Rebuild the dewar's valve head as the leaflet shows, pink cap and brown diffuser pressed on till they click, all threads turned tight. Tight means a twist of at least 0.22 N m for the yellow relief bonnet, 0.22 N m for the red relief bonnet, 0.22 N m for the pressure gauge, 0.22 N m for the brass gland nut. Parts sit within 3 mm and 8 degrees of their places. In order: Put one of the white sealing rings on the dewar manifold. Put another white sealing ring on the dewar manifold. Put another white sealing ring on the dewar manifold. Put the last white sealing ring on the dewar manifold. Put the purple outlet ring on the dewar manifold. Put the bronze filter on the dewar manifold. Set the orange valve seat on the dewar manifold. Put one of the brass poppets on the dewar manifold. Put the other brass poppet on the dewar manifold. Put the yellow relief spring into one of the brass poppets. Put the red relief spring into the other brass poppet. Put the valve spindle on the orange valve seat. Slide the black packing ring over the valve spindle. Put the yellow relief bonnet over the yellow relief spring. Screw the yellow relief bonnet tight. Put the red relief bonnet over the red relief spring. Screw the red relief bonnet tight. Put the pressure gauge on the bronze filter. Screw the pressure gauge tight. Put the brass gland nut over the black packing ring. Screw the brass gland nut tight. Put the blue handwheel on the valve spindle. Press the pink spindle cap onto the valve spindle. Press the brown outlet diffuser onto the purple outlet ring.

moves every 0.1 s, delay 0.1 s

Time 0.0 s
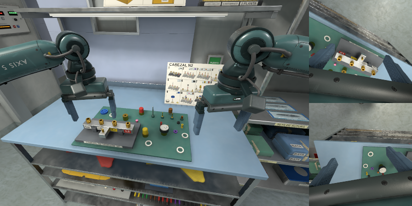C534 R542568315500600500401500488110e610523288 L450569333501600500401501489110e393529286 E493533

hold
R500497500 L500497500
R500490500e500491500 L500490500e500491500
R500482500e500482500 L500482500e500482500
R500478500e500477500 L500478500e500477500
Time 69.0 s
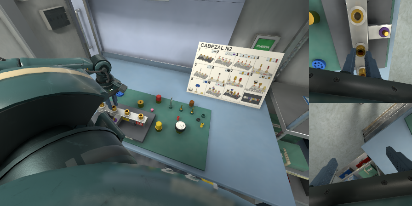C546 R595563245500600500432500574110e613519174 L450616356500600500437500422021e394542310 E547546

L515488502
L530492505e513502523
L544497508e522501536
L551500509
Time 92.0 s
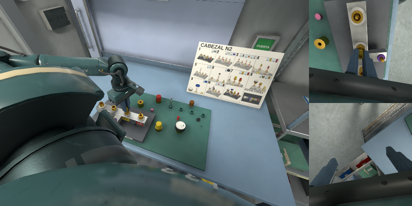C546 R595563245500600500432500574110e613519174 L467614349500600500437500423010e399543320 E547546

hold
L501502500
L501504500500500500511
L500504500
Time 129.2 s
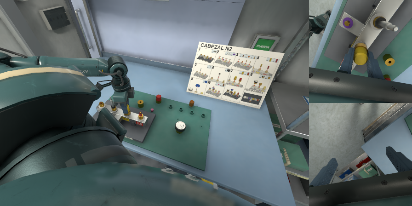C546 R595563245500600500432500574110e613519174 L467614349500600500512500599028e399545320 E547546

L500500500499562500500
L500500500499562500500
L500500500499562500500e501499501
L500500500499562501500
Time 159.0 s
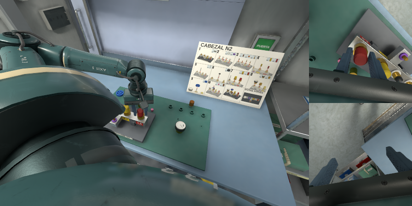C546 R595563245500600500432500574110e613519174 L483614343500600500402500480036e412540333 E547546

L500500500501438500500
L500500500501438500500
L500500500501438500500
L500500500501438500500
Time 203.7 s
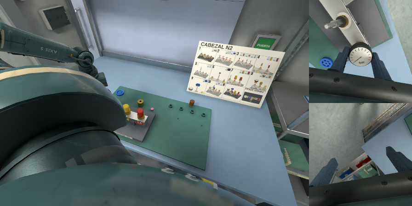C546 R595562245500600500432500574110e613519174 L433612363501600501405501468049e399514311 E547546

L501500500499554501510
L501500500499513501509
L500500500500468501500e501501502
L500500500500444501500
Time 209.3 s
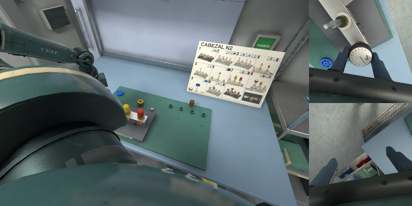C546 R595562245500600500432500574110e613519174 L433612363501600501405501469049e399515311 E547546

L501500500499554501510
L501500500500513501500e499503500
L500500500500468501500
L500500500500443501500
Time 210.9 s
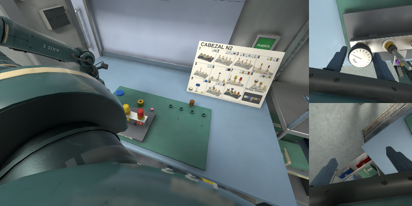C546 R595562245500600500432500574110e613519174 L434612363500600500583500444059e402511314 E547546

L500500500501438500500
L500500500501438500500e504496502
L500500500501438500500
L500500500501438500500
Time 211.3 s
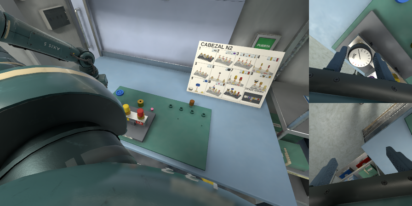C546 R595562245500600500432500574110e613518174 L433612363500600500596500530059e404508315 E547546

L500500500501438500500
L500500500501438500500
L500500500501438500500
L500499500501438500500e506493503
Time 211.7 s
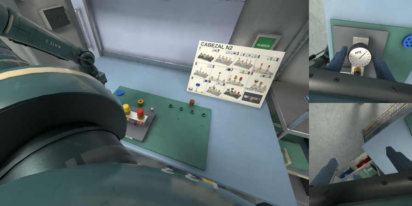C546 R595562245500600500432500574110e613518174 L433612363499600501537500593059e407505316 E547546

L500500500500439500500
L500500500501438499500
L500500500501446500485
L500500500500486500500
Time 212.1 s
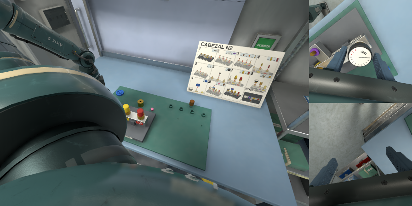C546 R595562245500600500432500574110e613519174 L434612363500600500451499587059e410502318 E547546

L500500500499531500500
L499500500499555500500
L499500501499560500500e488511494
L499500501499560500493
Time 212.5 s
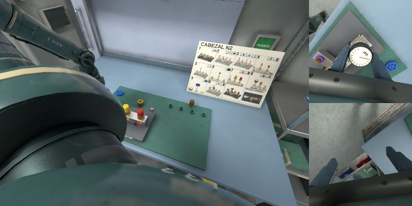C546 R595562245500600500432500574110e613519174 L434612363500600501491499600049e410502318 E547546

L499500501499560500504
L499500501499560500500
L499500501498560500500
L499500502498560501500e492510497
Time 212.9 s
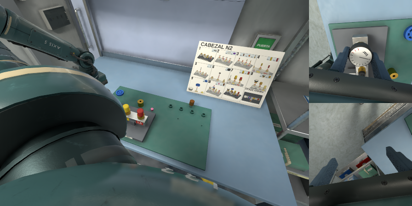C546 R595562245500600500432500574110e613519174 L434612363500600501569499572049e406506316 E547546

L500500502499560501500
L500500502499560501500
L500500502499560501500
L500500502499560501500
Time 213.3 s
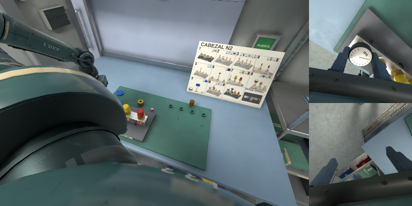C546 R595562245500600500432500574110e613519174 L434612363500600500600500495049e403509314 E547546

L500500502500560501500e495508498
L501500502500560500500
L501500502500560500500
L501500502499560500500
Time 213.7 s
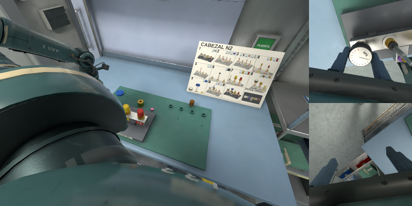C546 R595562245500600500432500574110e613519174 L433612363500600500562500422049e401511313 E547546

L501500502499560500500
L502500501499560500500e496508498
L502500501499560500500
L502500501498560500500
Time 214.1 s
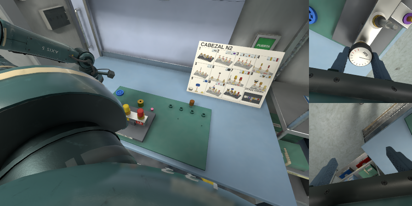C546 R595562245500600500432500574110e613519174 L433612363499600501482501402049e400513312 E547546

L501500501498560500500
L501500501498560500500
L501500500498557501500
L501500500499536501500e498506500
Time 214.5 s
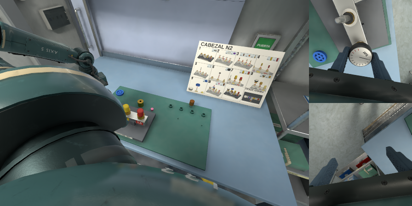C546 R595562245500600500432500574110e613519174 L433612363500600501414501449049e399514312 E547546

L501500500499515501500
hold
hold
L501500500499501501510
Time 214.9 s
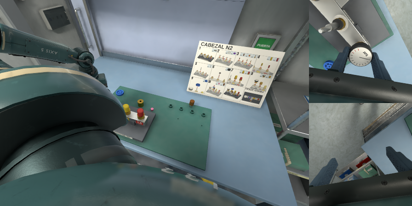C546 R595562245500600500432500574110e613519174 L433612363501600501405501468049e398515311 E547546

hold
hold
hold
L499499500
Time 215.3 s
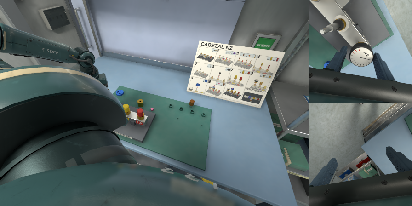C546 R595562245500600500432500574110e613519174 L434612363500600500405500469059e398516312 E547546

L500493500500499500500
L501486500500497500500
L506481502500495500500
L514480505500494500490
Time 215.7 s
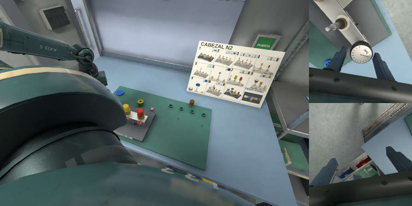C546 R595562245500600500432500574110e613519174 L434608363500600500406500466059e398515311 E547546

L528487510500493500500
L541498514500493500500
L547508516500493500500
L547515516500493500500
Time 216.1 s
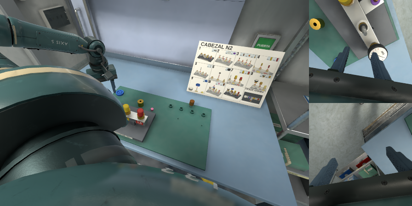C546 R595562245500600500432500574110e613519174 L447604368500600500410500457049e400517316 E547546

L545521515501493500500
L543525514501493500500
L541526514500493499500
L539526513500493499500
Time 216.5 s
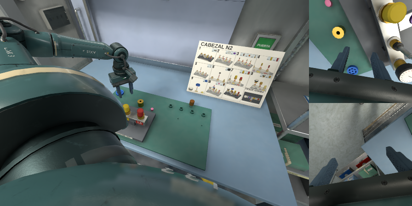C546 R595562245500600500432500574110e613519174 L465613374499600500414500448049e408531330 E547546

L534525511501494500500
L527522509501496500500
L517517506
L508512503
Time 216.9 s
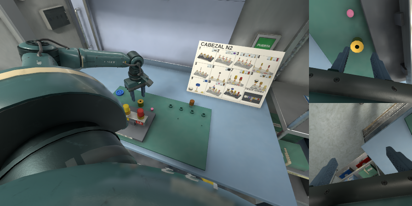C546 R595562245500600500432500574110e613518174 L478623378500600500419500442049e418546338 E547546

L502507501
L500503499500500500500
hold
L500499500
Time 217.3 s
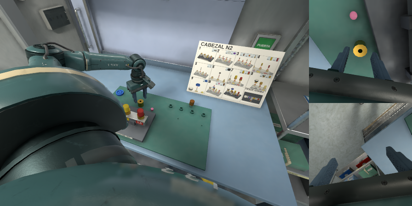C546 R595562245500600500432500574110e613519174 L480626378500600500419500442049e420549339 E547546

L500500500
L500505501
L499511501
L499514501
L500515500
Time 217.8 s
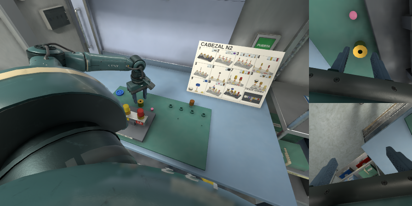C546 R595562245500600500432500574110e613519174 L479628379500600500419500442049e420550339 E547546

L500512500
L500508500500500500473
L500504500
hold
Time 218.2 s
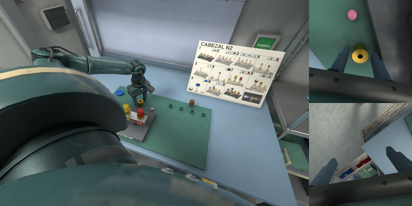C546 R595562245500600500432500574110e613519174 L479632379500600500419500442048e421552339 E547546

hold
hold
hold
L500499500500498500500
L500496500500490500500
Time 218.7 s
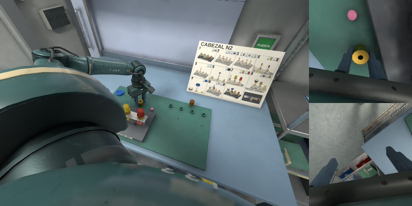C546 R595562245500600500432500574110e613519174 L480633379500600500419500442033e421552339 E547546

L499490500501480500500
L496482498501467500500
L492476494501457500500
L487472490500453500500
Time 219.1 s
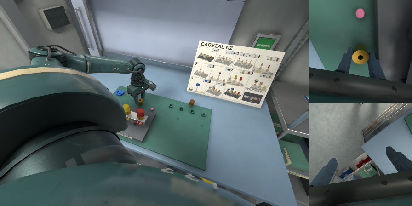C546 R595562245500600500432500574110e613518174 L479629378500600501438500422033e420550339 E547546

L483470487500452500500
L481468486500451500500
L481468485500451500500
L481469485500452500500e481472481
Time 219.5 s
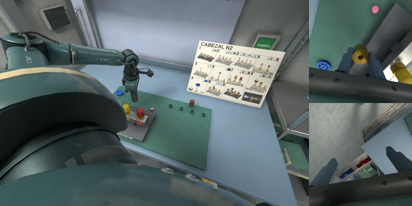C546 R595562245500600500432500574110e613519174 L472617373500600500502500400033e413539334 E547546

L481469485500452500500
L481469485500451500500
L480469485500452500500
L481470486501452500500
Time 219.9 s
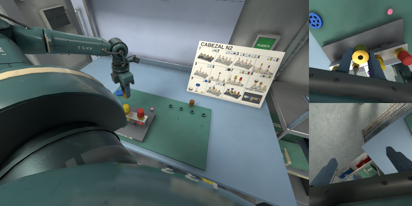C546 R595562245500600500432500574110e613519174 L464604367500600500566500425033e405527326 E547546

L482472487500452500500
L483478487500452500500
L483485487500451500500e492483478
L483496487500451501500e494486481
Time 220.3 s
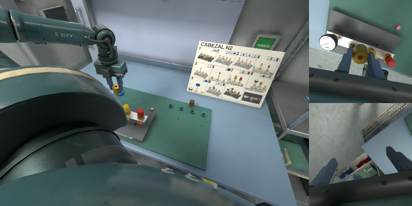C546 R595562245500600499432500574110e613519174 L456593361500600500599500484033e401517316 E547546

L485505489500453500500e497489486
L490513493500462500500
L494516496500472500500
L498515498500485501500
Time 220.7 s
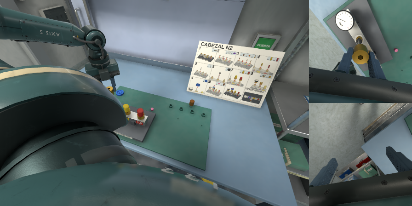C546 R595562245500600500432500574110e613519174 L450594357500600500588500547033e399512310 E547546

L499510499
L500505500500499500500
hold
hold
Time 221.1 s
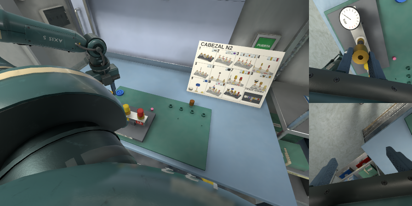C546 R595562245500600500432500574110e613519174 L450599356500600500581500559033e400512311 E547546

hold
L501504500
L501508500
L501512500
L500512500
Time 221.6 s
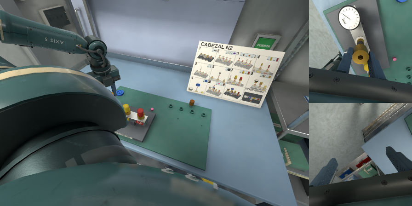C546 R595562245500600500432500574110e613519174 L450601356500600500581500559033e400512312 E547546

L500510500
L500506500
L500503500
hold
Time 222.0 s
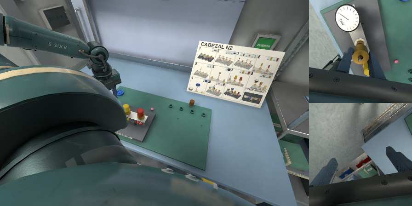C546 R595562245500600500432500574110e613519174 L450605356500600500581500559033e400514314 E547546

hold
hold
L500500499
L499501499
L499502499
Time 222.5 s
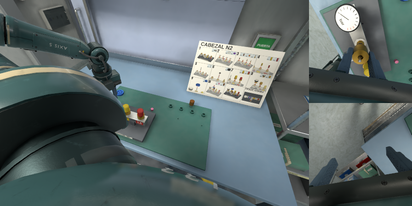C546 R595562245500600500432500574110e613519174 L450605356500600500581500559033e400514314 E547546

L500502499
L501503499
L501504500
hold
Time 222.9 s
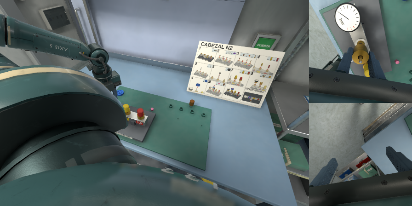C546 R595562245500600500432500574110e613519174 L450607356500600500581500559033e401514314 E547546

hold
hold
L499502500
L499505501
L499507501
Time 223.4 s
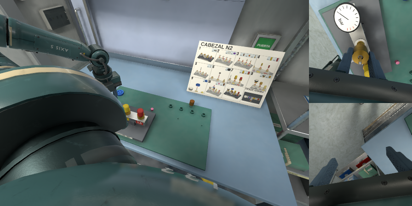C546 R595562245500600500432500574110e613519174 L450607356500600500581500559033e401514315 E547546

L500507501
L501506500
L501506499
L501505499
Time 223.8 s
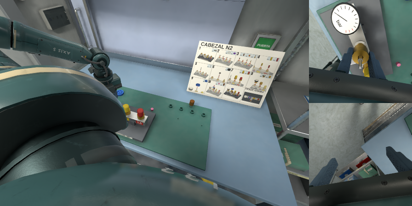C546 R595562245500600500432500574110e613519174 L450610356500600500581500559033e401515316 E547546

L501504499
hold
L500501500
L500500500
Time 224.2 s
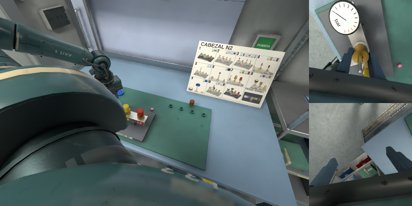C546 R595562245500600500432500574110e613519174 L450612356500600500581500559033e402516317 E547546

hold
L500500500
L500503500
L500506500
L499506500
L499504500500504500500
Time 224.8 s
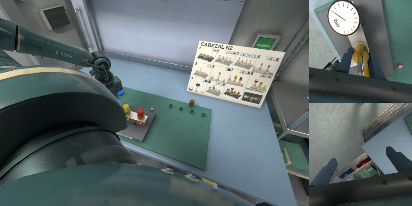C546 R595562245500600500432500574110e613519174 L450613356500600500581500559033e402517317 E547546

L500501500500523500500
L500501500500544500500
L500501500499555500500e499503500
L500501500499556500500
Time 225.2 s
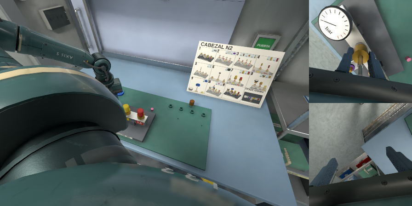C546 R595562245500600500432500574110e613519174 L450614356500600500595500531033e402517318 E547546

L500501500499557500500
L500501500499557500500
L500501500499557500500
L501501500499557500500e498505500
